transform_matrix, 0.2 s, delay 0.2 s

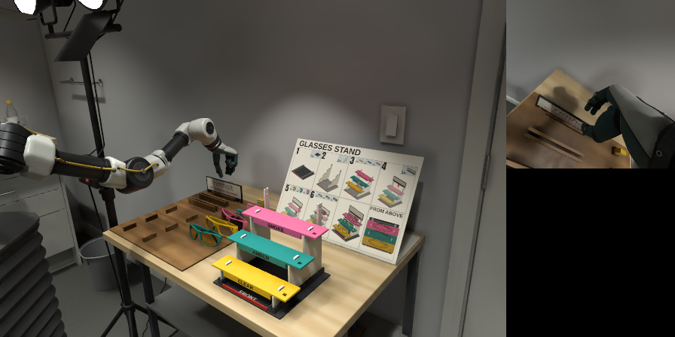R 590 -608 113, 1 0 -100, 77 -64 0, 24, tips 15 28 124, 24 66 125, 6 66 125, -10 40 66, -21 39 60. Base. Camera -786 -798 582, 95 6 -31, 4 -100 -5
matrix: 0.637 0.771 0.007 0.590 0.771 -0.637 0.002 -0.608 0.006 0.004 -1.000 0.113; gripper: 0.024; thumb: 0.015 0.028 0.124; index: 0.024 0.066 0.125; middle: 0.006 0.066 0.125; ring: -0.010 0.040 0.066; little: -0.021 0.039 0.060
base: 0.000 0.000 0.000

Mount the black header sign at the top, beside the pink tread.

matrix: 0.643 0.766 0.006 0.590 0.766 -0.643 0.003 -0.607 0.006 0.003 -1.000 0.093; gripper: 0.015; thumb: 0.015 0.033 0.123; index: 0.023 0.063 0.125; middle: 0.006 0.064 0.125; ring: -0.010 0.040 0.065; little: -0.021 0.039 0.059
